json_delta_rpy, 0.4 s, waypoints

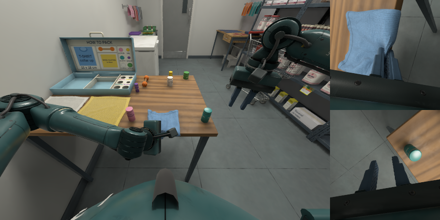R 421 -259 159, -2 5 -100, 41 91 4, 28. L 394 11 19, 63 -34 -70, -74 0 -67, 6. Base. Head 0 42. Camera 113 0 407, 74 0 -67, 0 -100 0

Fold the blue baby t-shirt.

{"right": {"position": {"x": 0.3, "y": 0.7, "z": -0.3}, "rotation": {"roll": 0.0, "pitch": 0.2, "yaw": -0.3}}, "left": {"position": {"x": 6.6, "y": 0.0, "z": 25.1}, "rotation": {"roll": 0.3, "pitch": 0.1, "yaw": -0.1}, "grip": 0.03}, "base": {"forward": 0.3, "left": 0.0, "turn_left": 0.0}}
